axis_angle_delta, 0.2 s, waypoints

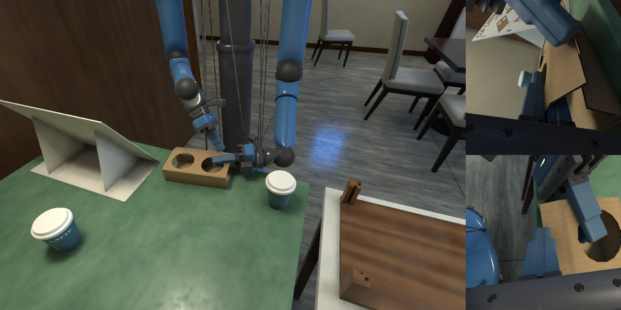R 378 -34 65, 37 48 -79, 93 -14 34, 0. L 448 -40 59, 12 -99 -3, -9 1 -100, 7. Base. Camera 997 55 557, -76 -5 -65, -6 100 -2

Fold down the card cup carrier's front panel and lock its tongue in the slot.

right position: 0.5 -0.1 -0.6; rotation: -0.71 0.43 -0.56 0.1; gripper: 0.0
left position: 0.0 0.0 -0.1; rotation: 0.35 0.93 -0.08 1.1; gripper: 0.0
